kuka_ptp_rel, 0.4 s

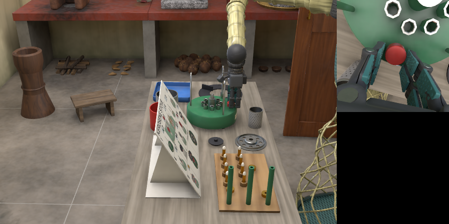R joints 93 55 62 125 77 69 -97, 562 -214 89, 0 0 -100, -17 -99 0, 39. Torso joints 733. Camera 1159 1412 943, -16 -87 -47, -98 19 -2

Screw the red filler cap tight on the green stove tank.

PTP_REL {A1 2.48, A2 0.10, A3 -3.22, A4 -0.35, A5 0.52, A6 -1.95, A7 -43.57}
SET_torso({t1 1.9})
